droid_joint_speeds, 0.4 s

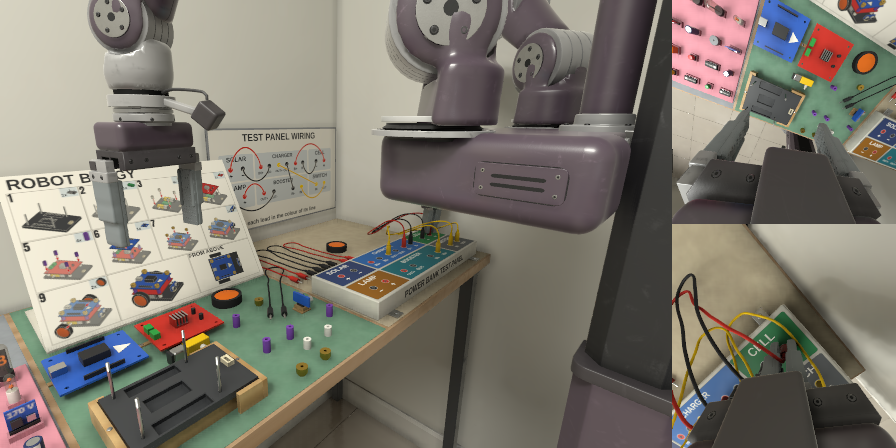R joints 28 45 38 95 1 -8 -1, 372 -356 62, 15 -8 -99, -47 -88 0, 11. L joints 41 10 41 103 0 26 -23, 308 402 233, 1 0 -100, 30 -95 0, 94. Torso joints 831. Base. Camera -158 550 358, 68 -68 -27, -70 -71 1

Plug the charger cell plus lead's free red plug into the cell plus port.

[0.00, -0.04, 0.00, 0.03, 0.00, 0.01, 0.00, 1.00, 0.00, 0.00, 0.00, 0.00, 0.00, 0.00, -0.01, 0.00, -0.001, 0.000, 0.000, 0.000]
